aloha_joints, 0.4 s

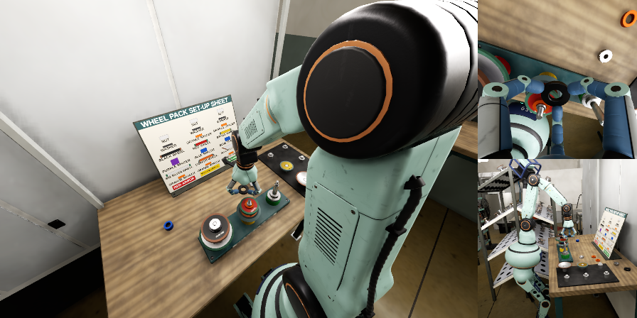R joints 13 3 129 3 40 85, 330 -79 1002, 2 0 -100, -19 -98 0, 39, tips 0 -31 133, 23 12 132, -23 13 132. Torso joints 281. Base. Head -36 44. Camera 38 161 1536, 58 -43 -69, -59 -80 0
[0.234, 0.046, 2.252, 0.050, 0.695, 1.491, 0.28, 0.000, -0.031, 0.133, 0.023, 0.012, 0.132, -0.023, 0.013, 0.132, 0.281, 0.000, 0.000, 0.000, -0.636, 0.765]

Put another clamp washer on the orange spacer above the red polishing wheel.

[0.225, -0.109, 2.384, 0.046, 0.728, 1.504, 0.17, 0.000, -0.027, 0.132, 0.017, 0.010, 0.130, -0.017, 0.010, 0.129, 0.281, 0.000, 0.000, 0.000, -0.636, 0.765]
